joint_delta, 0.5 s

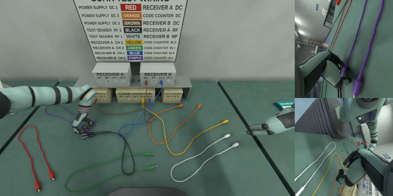R joints 99 121 -102 123 163 -74 -92, 331 -351 200, 32 12 -94, -33 94 0, 9, tips 15 24 90, 15 54 92, 6 37 62. L joints 83 56 -104 78 -108 115 -54, 427 318 1, -23 -25 -94, 73 -68 0, 5, tips 15 -25 90, 15 -50 91, 5 -36 62. Torso joints 228. Base. Head 0 39. Camera 153 -1 552, 68 0 -73, 0 -100 0

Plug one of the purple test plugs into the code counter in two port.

Rt500500500i500501500m500500500 L518513498518501514498495t500494498i501507497m501500495 B500500500
